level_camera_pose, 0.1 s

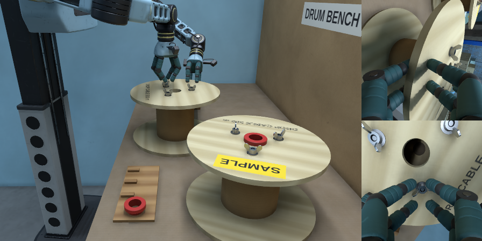R -53 278 1050, 0 100 0, -89 0 -46, 12, tips 19 -15 131, 19 13 131, -19 14 131, -19 -14 130. L 47 320 1123, -13 57 -81, -9 -82 -56, 11, tips 19 14 128, 19 -14 129, -19 -14 129, -19 14 129. Base. Camera 1299, 0 40 92, 100 0 0
R487570512500600500411500454012t500500500i500500500m500500500r500500500 L512580531487557419491418444011t500500500i500500500m500500500r500500500 B500500500

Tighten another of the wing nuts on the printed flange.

R492567509500600500445500417018t500498500i500503500m500503500r500497500 L512580531487558420491419442000t500489496i500520490m500520491r500480490
